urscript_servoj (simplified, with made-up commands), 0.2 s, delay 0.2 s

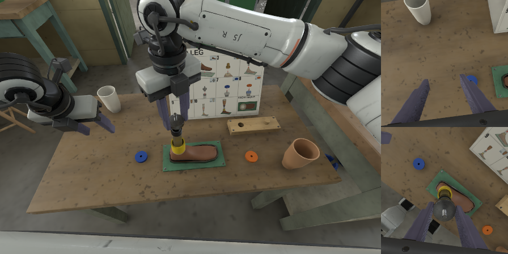R joints 90 2 -80 82 -91 100 42, 427 56 236, -1 0 -100, 62 -78 0, 46. L joints 68 70 -69 129 -112 87 66, 427 301 178, 31 5 -95, 16 -99 0, 66. Torso joints 336. Base. Head 2 53. Camera 145 3 577, 61 2 -79, 4 -100 0
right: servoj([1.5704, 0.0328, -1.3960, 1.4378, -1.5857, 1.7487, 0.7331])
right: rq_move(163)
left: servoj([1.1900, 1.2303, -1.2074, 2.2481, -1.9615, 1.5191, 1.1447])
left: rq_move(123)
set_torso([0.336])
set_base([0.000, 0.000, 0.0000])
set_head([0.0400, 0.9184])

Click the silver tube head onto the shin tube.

right: servoj([1.5460, 0.0267, -1.4191, 1.4245, -1.6111, 1.7214, 0.7222])
right: rq_move(182)
set_base([0.000, 0.000, -0.0003])
set_head([0.0404, 0.9172])
